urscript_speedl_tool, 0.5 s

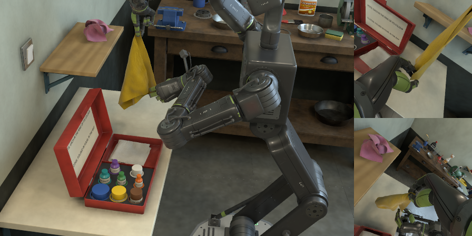R -109 720 1730, -1 100 0, 17 0 98, 0, tips 18 45 122, 23 58 125, 6 51 124, -10 43 56, -22 42 51. L -35 946 1708, -39 56 73, 80 -18 57, 15, tips 15 -32 124, 23 -63 125, 6 -62 125, -10 -40 66, -21 -39 59. Base. Camera 1965, 3 53 85, 100 -5 0

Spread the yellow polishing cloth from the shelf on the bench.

speedl(in_tool([0.000, 0.000, 0.000, 0.00, 0.00, 0.00]), a=5) # right
rq_move(255) # right
set_thumb([0.000, 0.000, 0.000]) # right
set_index([0.000, 0.000, 0.000]) # right
set_middle([0.000, 0.000, 0.000]) # right
set_ring([0.000, 0.000, 0.000]) # right
set_little([0.000, 0.000, 0.000]) # right
speedl(in_tool([0.000, 0.000, 0.000, 0.00, 0.00, 0.00]), a=5) # left
rq_move(240) # left
set_thumb([0.001, -0.017, -0.004]) # left
set_index([0.000, 0.011, -0.003]) # left
set_middle([0.000, 0.010, -0.003]) # left
set_ring([0.000, -0.001, -0.003]) # left
set_little([0.000, -0.002, -0.002]) # left
set_base([0.000, 0.000, 0.000])
